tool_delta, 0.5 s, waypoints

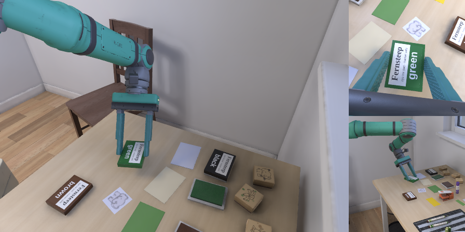R -124 451 441, -6 78 -63, -100 0 10, 67. Camera 1261, -1 59 80, 100 1 0

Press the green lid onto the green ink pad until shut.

R532409501542500448487
